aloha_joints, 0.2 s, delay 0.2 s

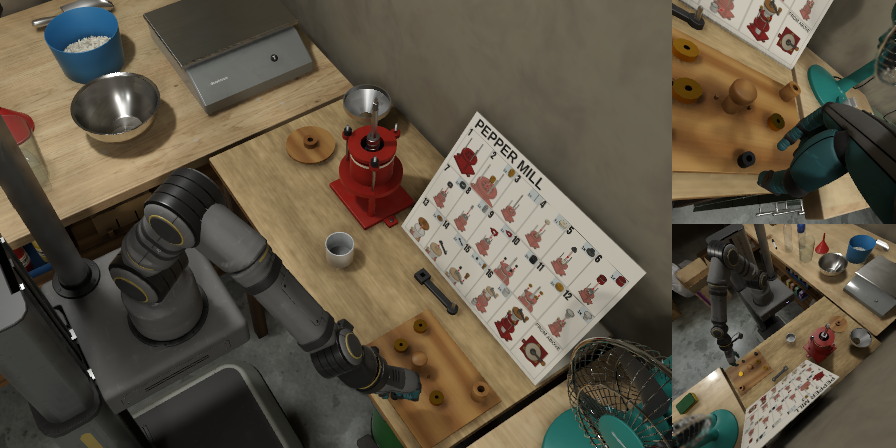R joints 58 20 -4 117 64 18 -84, 328 -363 51, 0 0 -100, 82 -58 0, 18, tips 13 18 105, 12 61 106, 5 37 62. Torso joints 571. Base. Camera -2 -683 1183, 31 49 -81, 84 -54 0
[1.004, 0.356, -0.063, 2.046, 1.123, 0.314, -1.459, 0.22, 0.013, 0.018, 0.105, 0.012, 0.061, 0.106, 0.005, 0.037, 0.062, 0.571, 0.000, 0.000, 0.000]

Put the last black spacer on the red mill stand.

[1.040, 0.383, -0.005, 2.062, 1.222, 0.272, -1.561, 0.22, 0.013, 0.018, 0.105, 0.012, 0.060, 0.106, 0.005, 0.037, 0.063, 0.571, 0.000, 0.000, 0.000]
